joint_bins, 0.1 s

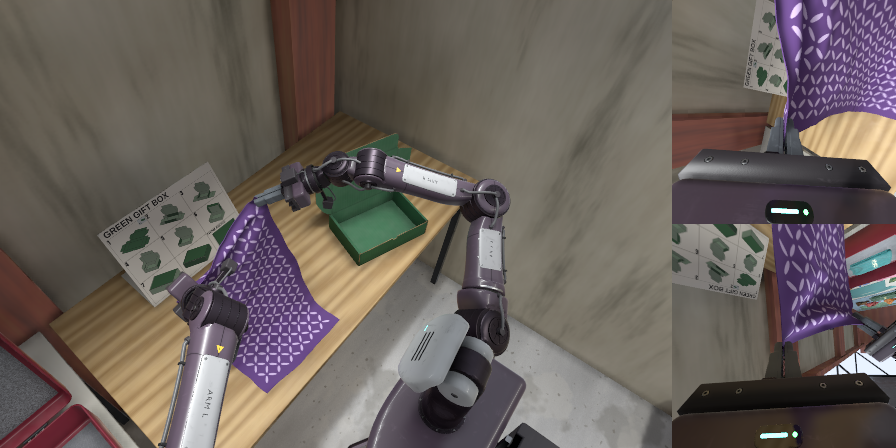R joints 128 58 -107 94 -31 22 -76, 643 -147 1290, 62 69 -37, -74 67 0, 2. L joints 141 36 -113 101 -62 4 73, 608 115 1234, 71 -15 -69, -71 -14 -69, 2. Torso joints 707. Base. Camera 53 302 2073, 39 -50 -77, -78 -63 1

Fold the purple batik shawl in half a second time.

128 128 128 128 128 128 128 1 128 128 128 128 128 128 128 5 128 128 128 128
